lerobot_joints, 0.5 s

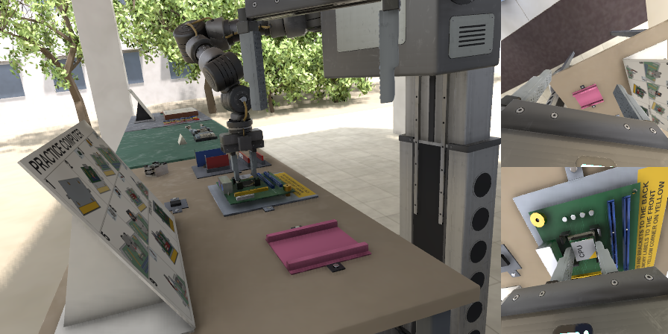R joints 86 34 -118 128 -67 -22 98, 362 -239 50, 0 0 -100, -99 13 0, 39. L joints 127 44 -127 104 -75 23 8, 511 370 304, 0 0 -100, 69 -73 0, 110. Torso joints 780. Base. Camera 704 664 334, -36 -90 -26, -91 40 -11
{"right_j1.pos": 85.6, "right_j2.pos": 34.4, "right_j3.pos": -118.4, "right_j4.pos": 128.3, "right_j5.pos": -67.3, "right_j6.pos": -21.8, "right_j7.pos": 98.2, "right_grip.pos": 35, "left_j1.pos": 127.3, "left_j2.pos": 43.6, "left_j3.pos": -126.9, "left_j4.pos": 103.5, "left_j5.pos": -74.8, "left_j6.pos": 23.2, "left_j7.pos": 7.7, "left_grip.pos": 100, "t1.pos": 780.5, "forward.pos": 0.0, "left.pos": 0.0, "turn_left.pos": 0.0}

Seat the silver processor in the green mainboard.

{"right_j1.pos": 84.2, "right_j2.pos": 34.4, "right_j3.pos": -118.5, "right_j4.pos": 126.7, "right_j5.pos": -66.6, "right_j6.pos": -22.6, "right_j7.pos": 96.6, "right_grip.pos": 26, "left_j1.pos": 127.3, "left_j2.pos": 43.6, "left_j3.pos": -126.9, "left_j4.pos": 103.5, "left_j5.pos": -74.8, "left_j6.pos": 23.2, "left_j7.pos": 7.7, "left_grip.pos": 100, "t1.pos": 780.5, "forward.pos": 0.1, "left.pos": 0.0, "turn_left.pos": 0.0}
